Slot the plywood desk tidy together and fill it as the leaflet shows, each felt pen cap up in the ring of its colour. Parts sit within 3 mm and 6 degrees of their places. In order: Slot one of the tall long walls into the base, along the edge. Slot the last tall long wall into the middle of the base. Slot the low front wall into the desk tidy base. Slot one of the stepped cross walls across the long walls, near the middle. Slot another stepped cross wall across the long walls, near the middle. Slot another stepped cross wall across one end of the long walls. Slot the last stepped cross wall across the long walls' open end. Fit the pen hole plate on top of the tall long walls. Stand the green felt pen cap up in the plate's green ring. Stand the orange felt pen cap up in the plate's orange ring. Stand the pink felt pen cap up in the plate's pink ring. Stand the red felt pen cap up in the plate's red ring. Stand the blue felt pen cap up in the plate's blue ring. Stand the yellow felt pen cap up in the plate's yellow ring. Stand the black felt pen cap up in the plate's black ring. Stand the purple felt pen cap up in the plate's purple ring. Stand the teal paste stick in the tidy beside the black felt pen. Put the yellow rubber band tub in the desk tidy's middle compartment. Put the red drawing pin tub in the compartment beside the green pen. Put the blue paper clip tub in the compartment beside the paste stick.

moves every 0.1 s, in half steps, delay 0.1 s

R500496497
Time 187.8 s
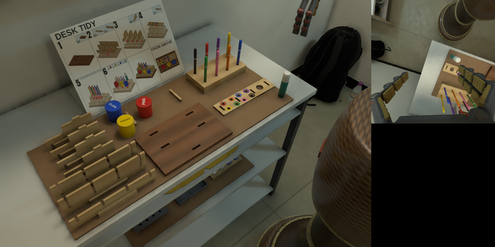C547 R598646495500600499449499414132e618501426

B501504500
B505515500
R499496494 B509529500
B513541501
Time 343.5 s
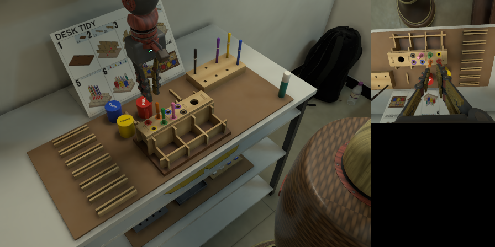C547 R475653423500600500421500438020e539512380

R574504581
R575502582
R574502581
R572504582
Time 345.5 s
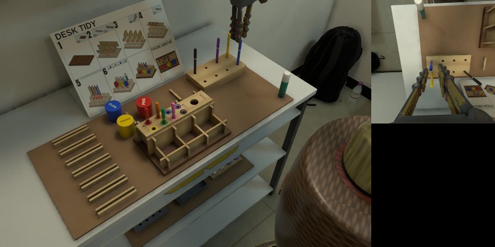C547 R546661506500600499421499438028e572528425

hold
hold
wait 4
R498496496
hold
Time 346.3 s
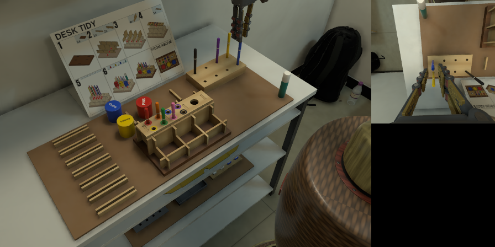C547 R547661507500600499421499438028e573529426

R499496494
hold
hold
R503512497503500500500
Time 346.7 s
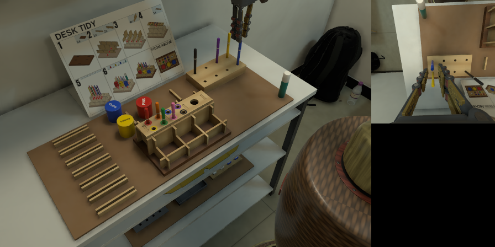C547 R547661506500600499421499438028e573529426

R503532497
R503552497
R501558498
R503548497
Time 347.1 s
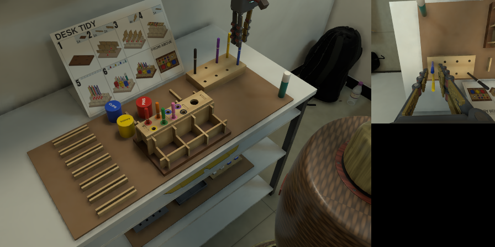C547 R547668506500600500421500438028e572533428

R501526496502502501500
R501506496
R501498496
hold
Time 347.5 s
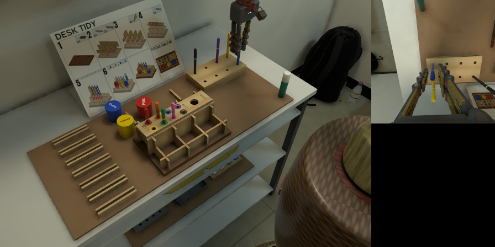C547 R547676506500600500421500439028e571537430

R501496498500500500472
hold
hold
hold
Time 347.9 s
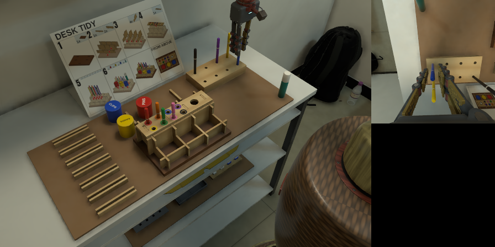C547 R547676506500600500421500439028e571537430

hold
hold
hold
hold
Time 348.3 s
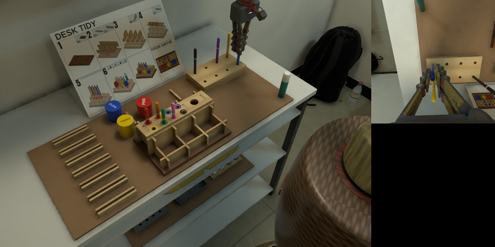C547 R547676506500600500421500439010e571537430

hold
hold
hold
hold
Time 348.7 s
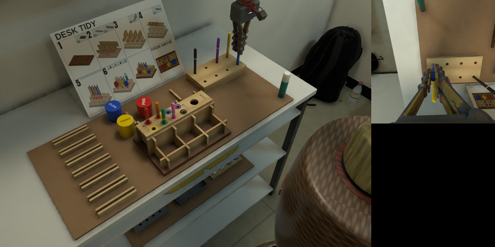C547 R547676506500600500421500439007e571537430

R498482496
R498462496
R497434495
R495418491
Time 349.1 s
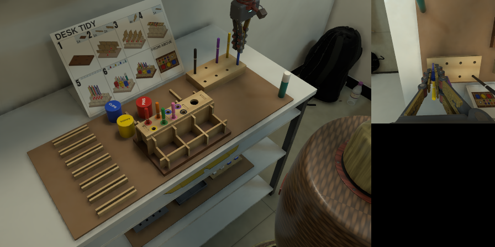C547 R547671506501600501421501439007e572532428

R482424472
R465446451
R448462431
R439468419
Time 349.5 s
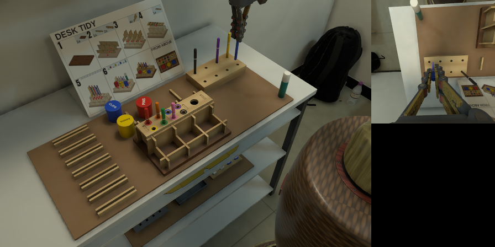C547 R543659501500600501421500439007e571525422

R436470414
R436470414
R436472414
R436472414
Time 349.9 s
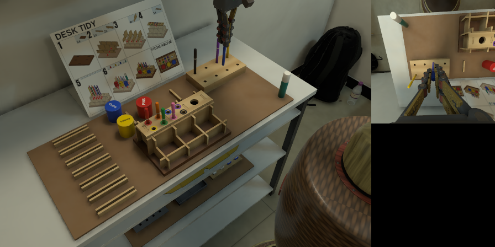C547 R529653483500600501421501439007e565516410

R434472413
R434472413
R434474413
R434478413
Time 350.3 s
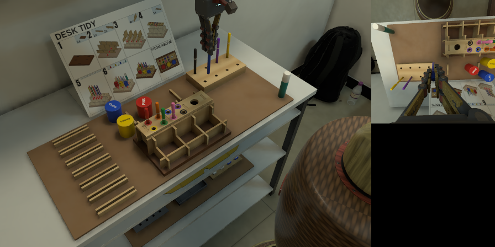C547 R515647465500600501421501439007e561510398

R433484412497498500500
R433490412
R433494412
R434496413
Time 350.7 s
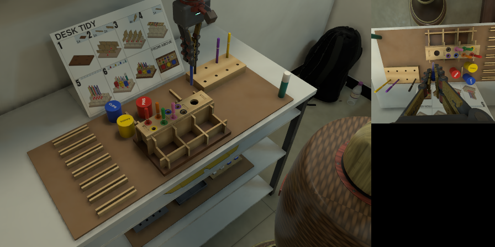C547 R500644446501600500421501438007e555506388

R442496422
R451496434
R465496454
R482496472
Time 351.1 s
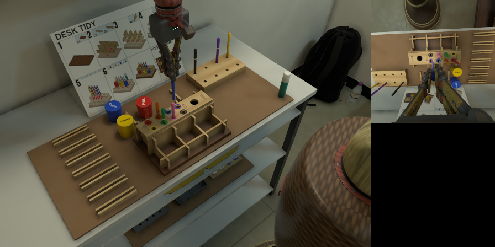C547 R488644429501600500421501438007e550506381

R493498489
hold
hold
hold
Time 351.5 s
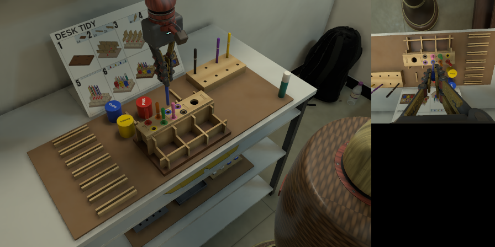C547 R485644425501600500421500438007e549506379

R503496500
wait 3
R504498501
hold
hold
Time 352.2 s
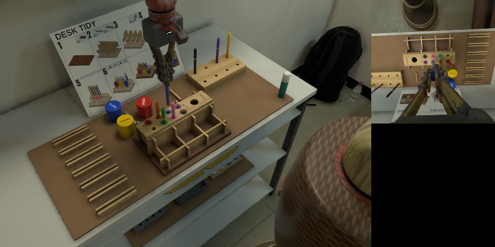C547 R485644426501600500421500438007e549506379

R502496501
hold
hold
hold
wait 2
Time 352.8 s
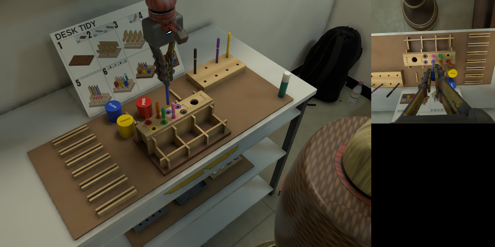C547 R485644426501600500421500438007e549506380

R502520504
R499542507
R499544507
R499526504
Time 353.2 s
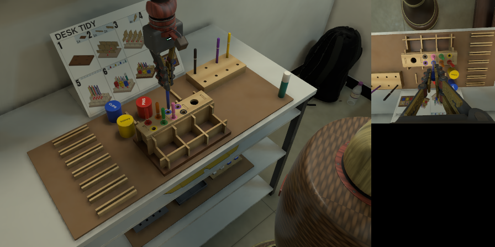C547 R485650427501600499421500438007e546508382

R503514500
R504508498
R504506498
R503508500
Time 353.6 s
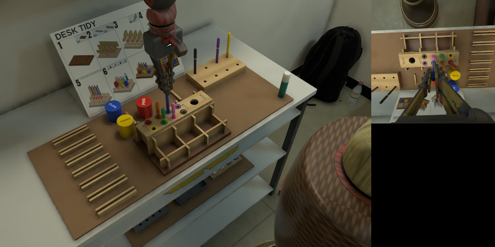C547 R484654427501600500421500438007e545511383

hold
Re485504509
hold
hold
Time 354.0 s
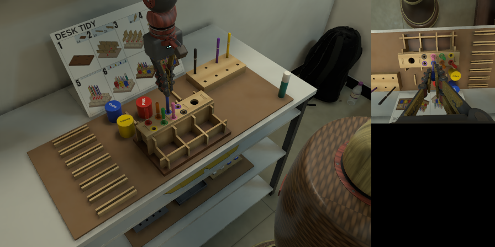C547 R484655427501600500421500438007e544511384

R501516498
R501538498
R501556498
R502560501
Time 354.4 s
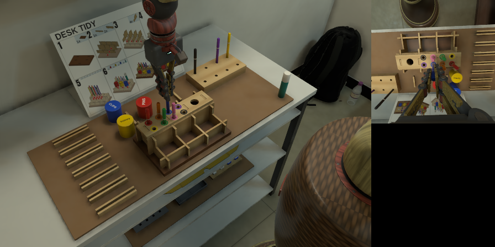C547 R484661427501600500421500438007e542514385

R503554500
R504540498
R504524498
R504514498
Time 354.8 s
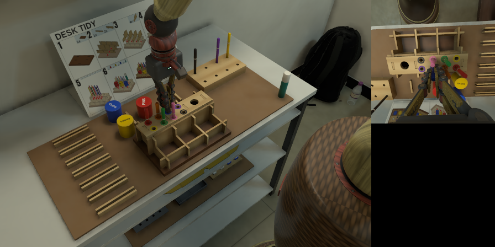C547 R484672427501600500421500438007e537520388

hold
hold
R500502500500500500512
hold
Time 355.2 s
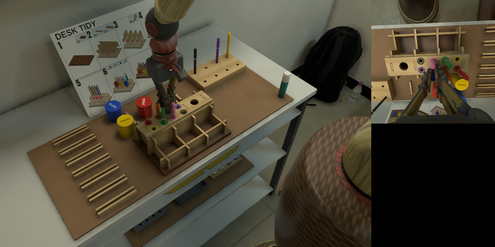C547 R484673427501600500421500438007e537521389

hold
hold
R503496500
hold
